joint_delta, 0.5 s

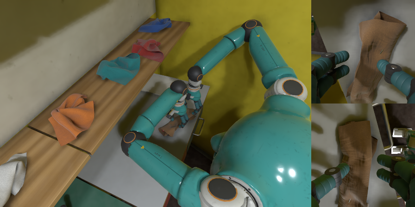R joints 118 70 -109 123 96 -60 -109, 408 -188 901, 3 3 -100, -100 -1 -3, 39, tips 0 -29 146, 12 28 146, -12 27 147. L joints 92 22 -64 96 -104 97 92, 411 -70 903, 4 -2 -100, 100 4 4, 39, tips 0 29 146, 12 -28 147, -12 -28 146. Torso joints 453. Base. Camera 50 418 1659, 50 -49 -71, -75 -66 -7

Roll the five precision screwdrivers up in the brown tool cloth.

R536510502491544479474501t500500500i500500500m500500500 L524503519490524518494501t500500499i500500500m500500500 B500500500
